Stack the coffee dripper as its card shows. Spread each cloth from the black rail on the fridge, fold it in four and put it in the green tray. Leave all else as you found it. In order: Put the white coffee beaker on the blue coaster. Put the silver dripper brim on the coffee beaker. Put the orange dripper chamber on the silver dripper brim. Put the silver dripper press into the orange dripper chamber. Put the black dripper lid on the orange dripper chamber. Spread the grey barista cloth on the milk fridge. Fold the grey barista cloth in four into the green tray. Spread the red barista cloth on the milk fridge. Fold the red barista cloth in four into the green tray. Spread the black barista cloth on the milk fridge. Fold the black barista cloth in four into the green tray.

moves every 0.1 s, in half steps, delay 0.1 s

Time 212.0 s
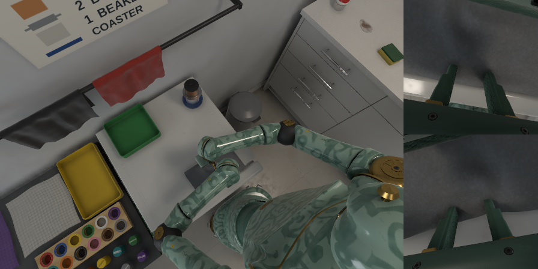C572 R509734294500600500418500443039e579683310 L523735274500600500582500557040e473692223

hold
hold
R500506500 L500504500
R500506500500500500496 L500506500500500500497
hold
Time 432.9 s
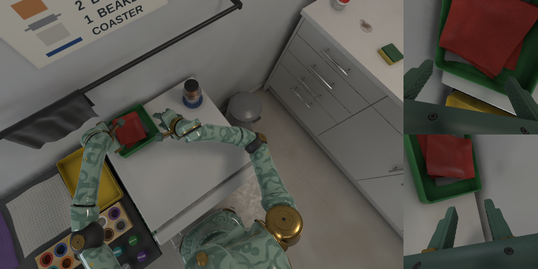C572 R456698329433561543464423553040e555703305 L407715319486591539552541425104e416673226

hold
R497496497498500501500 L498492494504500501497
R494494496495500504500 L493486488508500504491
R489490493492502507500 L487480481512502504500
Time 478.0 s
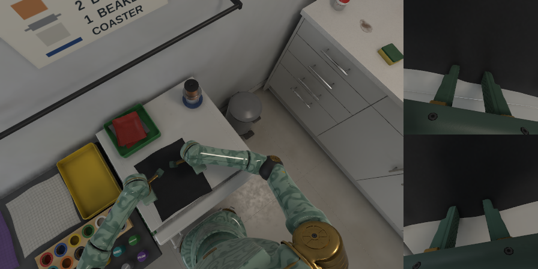C572 R494734291500600501449499586034e564694279 L446735262500600501551501414034e416677196

R500508500
R500508500499500498494 L501506497499500498494
hold
R502508499500500500495 L499508498500498500495
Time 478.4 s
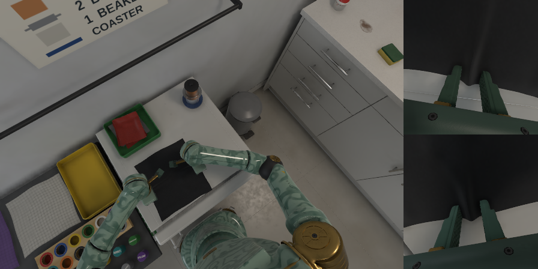C572 R493734291500600500450500586028e564694279 L446735262500600501551500414028e416677196

hold
R502510499499500498495 L499508498497500499495
hold
R502510499499500498494 L500510500500500500495
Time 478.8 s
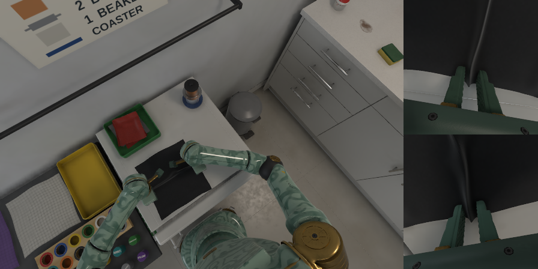C572 R494734291500600501449500586019e564694279 L446735262500600500551500414018e416677196

hold
R502512499500500500494 L499510498497500499493
R502512499500500500494 L499510498497500499493
hold
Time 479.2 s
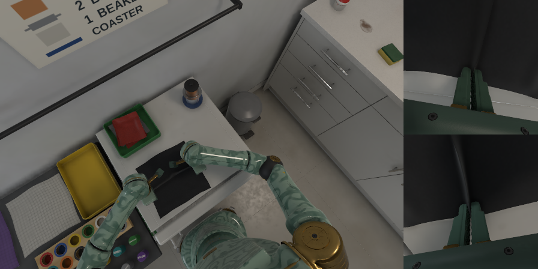C572 R493734291500600501449499586005e564694279 L446735262500600500551500414004e417677196

L499510498500500500495
hold
hold
hold
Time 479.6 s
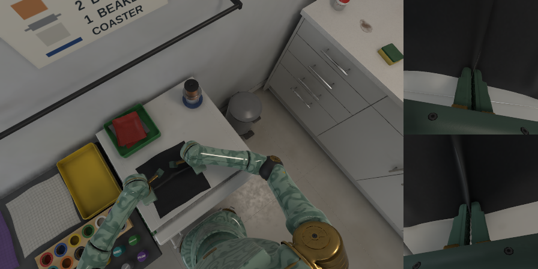C572 R493734291500600501449499586005e564694279 L446735262500600501551501414002e416677196

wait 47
R502502499499498498500 L499500498497498499500
R503490501497498497500e497496503 L501488496
R501470502497498499495e497486510 L501468496498498501500e494488502
R500452500500498500500 L502452495
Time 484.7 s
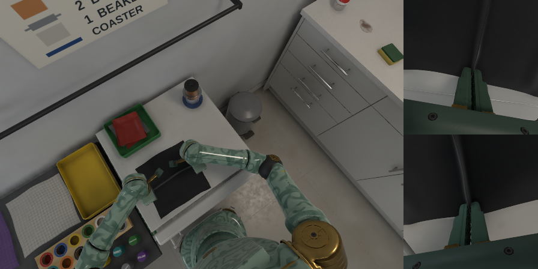C572 R494731291501600499448501586003e564692281 L446732262500600500552499415002e416676196

R502444499 L502444495500498500500
R500442500500498500500 L502442495
R499442498500496500500 L504442494498498501500
R504442492e503446537 L509444488498496501500
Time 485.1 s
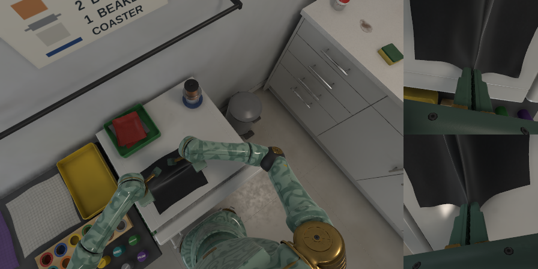C572 R494719291501600500447500585002e563684287 L447719261500600500553500415002e412668198

R510444486500498500500e509444535 L514446480
R514448480498496501500e510454526 L516450475500496500500
R515448477e508458521 L519450472500496500500
R515452476497496499500 L521452469497496499500
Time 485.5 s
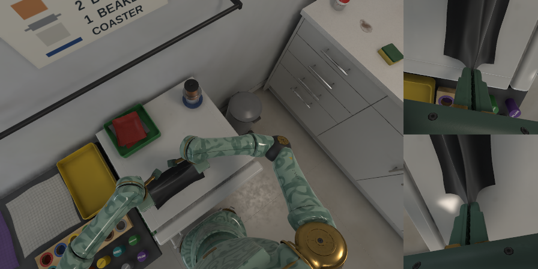C572 R497707287500600500445500583002e566673294 L450707256500600500556500417002e409660197

R517458470 L522458467
R522468467500498500500 L525468463
R528480460 L531480457500498500500
R532492452 L533492452
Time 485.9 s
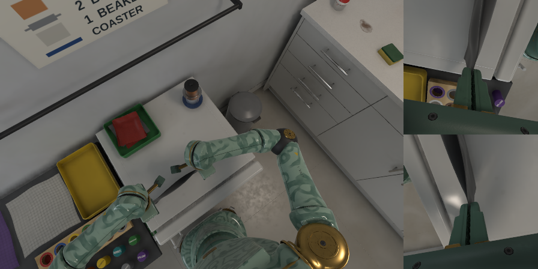C572 R502700279500600500443500582002e569666297 L456700248500600500557500418002e406654196

R531498450 L533500452e495500493
R530504455497500499500 L530504455497500499500e499506496
R521516471494500496500 L519516472494500496500
R509530488491500493500 L507528489492500495500
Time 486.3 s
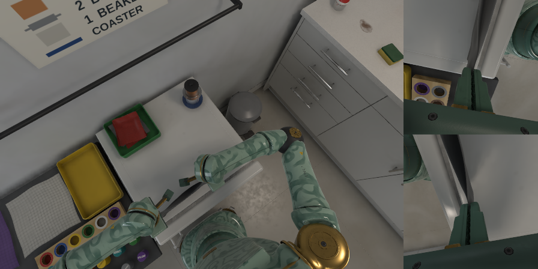C572 R508701270502600499443502582002e572665297 L462701239501600498557498418002e405655195

R491536512488500491500e493532488 L491534512489500493500
R479534531487500492500 L479534531486500490500
R474532539484500491500 L474532539485500488500
R473532542483500489500 L473532542485500488500
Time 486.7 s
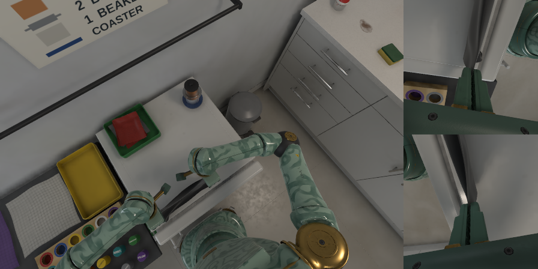C572 R504709276509599488444515582002e569671295 L458709244509599487556485419002e408660196

R472534540483498489500 L473534542485500488500
R473534537486498490500 L474534539486500490500
R475538537486500490500e459504494 L475536537486500490500
R477540536486500490500 L475540537486500490500
